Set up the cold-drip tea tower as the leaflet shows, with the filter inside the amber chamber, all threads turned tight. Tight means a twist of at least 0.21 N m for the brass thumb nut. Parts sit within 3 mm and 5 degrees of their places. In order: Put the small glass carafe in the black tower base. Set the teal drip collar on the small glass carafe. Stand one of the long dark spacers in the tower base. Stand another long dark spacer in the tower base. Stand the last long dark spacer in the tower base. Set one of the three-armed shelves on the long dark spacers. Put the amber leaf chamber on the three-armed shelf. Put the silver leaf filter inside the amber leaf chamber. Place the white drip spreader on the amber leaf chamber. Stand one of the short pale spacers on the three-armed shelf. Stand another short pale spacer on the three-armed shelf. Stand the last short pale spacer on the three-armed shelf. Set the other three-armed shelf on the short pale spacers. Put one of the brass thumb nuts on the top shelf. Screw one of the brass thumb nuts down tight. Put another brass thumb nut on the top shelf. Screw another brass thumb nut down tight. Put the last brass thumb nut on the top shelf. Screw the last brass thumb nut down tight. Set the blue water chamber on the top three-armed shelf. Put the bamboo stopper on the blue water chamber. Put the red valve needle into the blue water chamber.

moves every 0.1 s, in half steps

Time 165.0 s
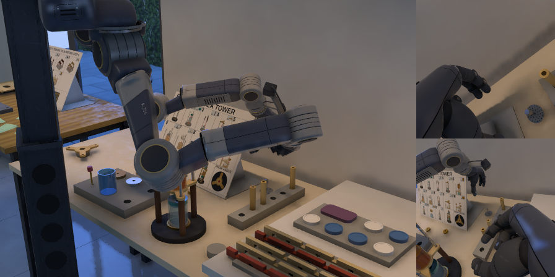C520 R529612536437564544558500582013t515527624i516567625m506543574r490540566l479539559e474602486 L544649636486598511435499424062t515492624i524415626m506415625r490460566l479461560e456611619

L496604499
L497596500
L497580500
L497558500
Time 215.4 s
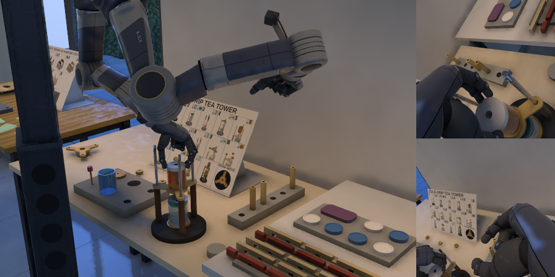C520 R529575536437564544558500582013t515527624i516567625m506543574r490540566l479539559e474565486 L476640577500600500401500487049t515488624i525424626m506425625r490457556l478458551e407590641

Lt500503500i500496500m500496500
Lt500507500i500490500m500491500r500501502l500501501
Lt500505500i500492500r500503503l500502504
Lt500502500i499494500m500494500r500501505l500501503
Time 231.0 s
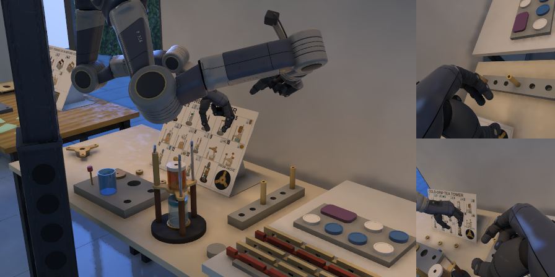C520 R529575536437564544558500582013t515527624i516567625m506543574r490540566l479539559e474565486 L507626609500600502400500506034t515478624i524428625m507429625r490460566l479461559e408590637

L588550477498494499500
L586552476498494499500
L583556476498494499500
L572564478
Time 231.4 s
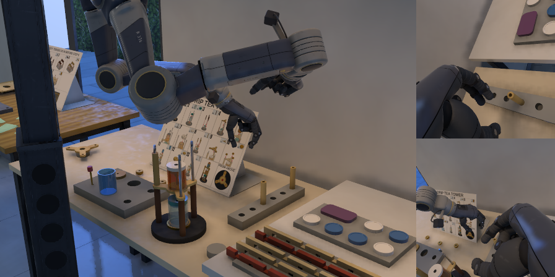C520 R529575536437564544558500582013t515527624i516567625m506543574r490540566l479539559e474565486 L526638604499600501400499502034t515478624i524428625m507429625r490460566l479461559e428589635

L557574482498496499500
L538576488
L517568493500498497500
L502548497500498497500
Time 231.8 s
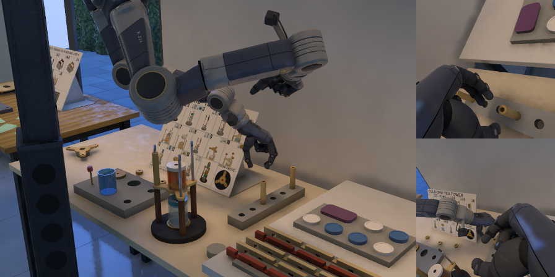C520 R529575536437564544558500582013t515527624i516567625m506543574r490540566l479539559e474565486 L536653602499600500400499499034t515478624i524428625m507429625r490460566l479461559e439586632

L496522499
hold
hold
hold
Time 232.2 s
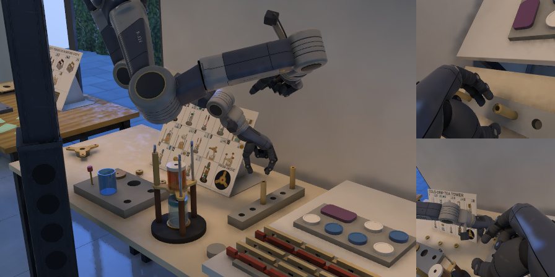C520 R529575536437564544558500582013t515527624i516567625m506543574r490540566l479539559e474565486 L536656602500600500400500499034t515478624i524428625m507429625r490460566l479461559e440586632

hold
L510516500
L522532501
L519538501
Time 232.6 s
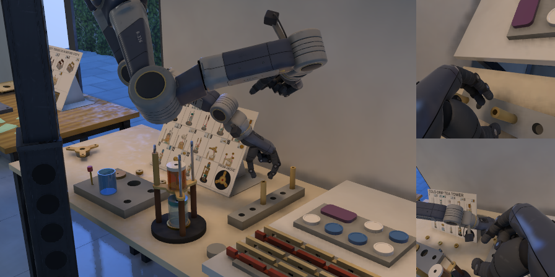C520 R529575536437564544558500582013t515527624i516567625m506543574r490540566l479539559e474565486 L539661601500600500400500499034t515478624i524428625m507429625r490460566l479461559e444584631

L509538501
L502534501
L497524500
L497512500
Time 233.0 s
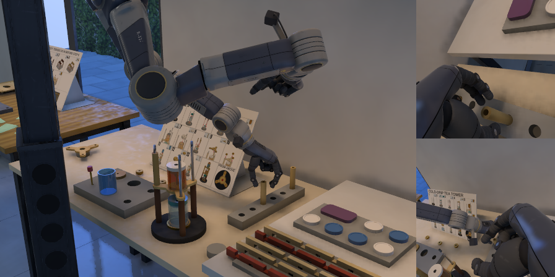C520 R529575536437564544558500582013t515527624i516567625m506543574r490540566l479539559e474565486 L540668601500600500400500499034t515478624i524428625m507429625r490460566l479461559e449581629

hold
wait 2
Lt500498500i500501500m500501500
L498498503t501493499i499503499m500503499r500500499l500500499
Lt500499500i500501500m500501500r500500499l500499500
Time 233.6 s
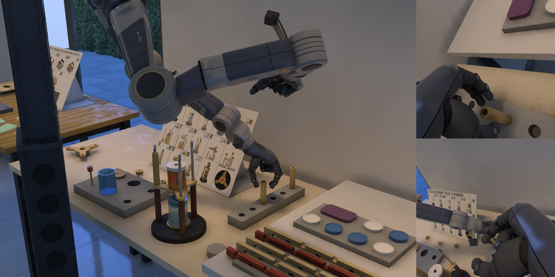C520 R529575536437564544558500582013t515527624i516567625m506543574r490540566l479539559e474565486 L540668601500600500400500499029t515474624i524430625m507431625r490460566l479461559e449581628

Lt500494499i500503500m500503499l500500499
L496498502t500500501i500501501m500502501r500500501l500500501
Lt500497500i500501500m500501500r500500501
Lt500492498i499504499m500504499r500500498l500500499
Lt500501500i500501500m500501500r499500500l501500500
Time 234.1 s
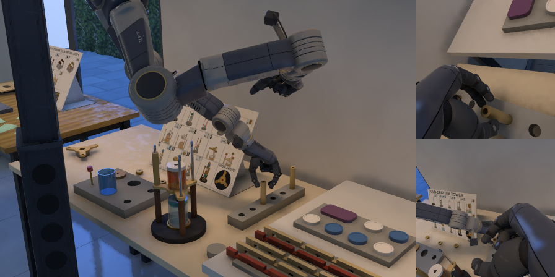C520 R529575536437564544558500582013t515527624i516567625m506543574r490540566l479539559e474565486 L540668602500600500400500499024t515471624i523432625m507433625r490460566l478461559e449581629

Lr500500501
Lm500498501r500500501
hold
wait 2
Lt500495500i500505500m500504500
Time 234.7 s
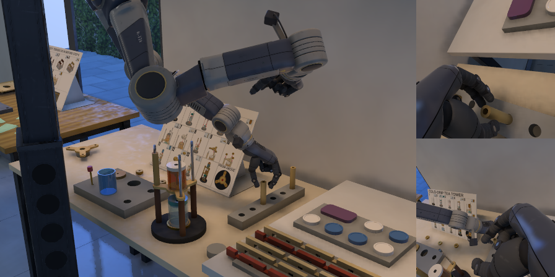C520 R529575536437564544558500582013t515527624i516567625m506543574r490540566l479539559e474565486 L540668602500600500400500499026t515473624i524432626m507433625r490460566l479461559e449581629

Lm500505500
Lt500495500i500506500m500505500
Lt500496500i500506500m500505500
Lt500496500i500506500m500505500
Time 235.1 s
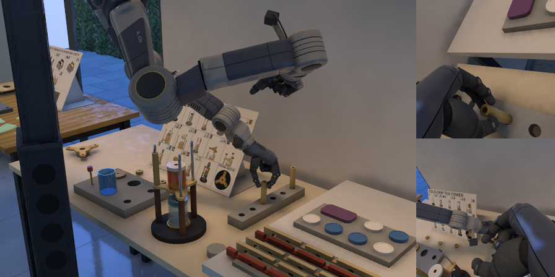C520 R529575536437564544558500582013t515527624i516567625m506543574r490540566l479539559e474565486 L540668602500600500400500499015t515468624i524439626m507438625r490460566l479461559e449581629

Lt500496500i500506500m500505500
Lt500499499i500502499m500501499
Lt501492497i499503498m500503498r500500499l500500499
Lt501485495i499505497m499505497r500500497l500500497
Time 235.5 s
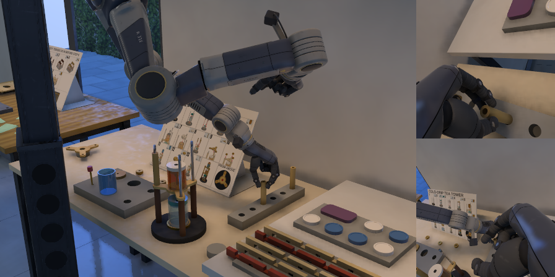C520 R529575536437564544558500582013t515527624i516567625m506543574r490540566l479539559e474565486 L540668602500600500400500499012t515468624i524442625m507440625r490460566l479461559e449581629

Lt502482494i498507498m499508497
Li499507498r500500497
Lt501485495m500508496r500500497l501499497
Lt500489497i499506498m500508497
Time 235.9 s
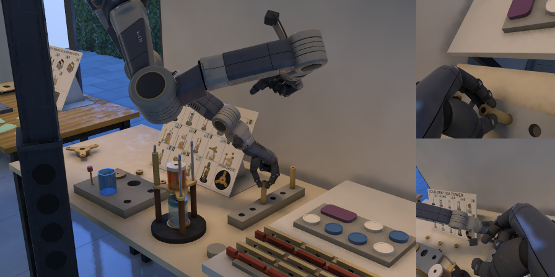C520 R529575536437564544558500582013t515527624i516567625m506543574r490540566l479539559e474565486 L540668602500600500400500499008t516464624i524443625m506440625r490460562l479461556e449581629

Lt500492498i499504499m500507497r500500497
Lt500491497r500500497l500500498
Ll500500498
Lr500499497l500500498
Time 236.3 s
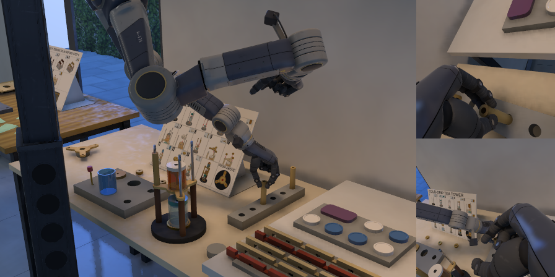C520 R529575536437564544558500582013t515527624i516567625m506543574r490540566l479539559e474565486 L540668602500600500400500499009t516465624i524443625m506440625r490460559l479460553e449581629

L497482500
L496456499
L490430497t499490497r499499499l500499499
L480410498i499504498
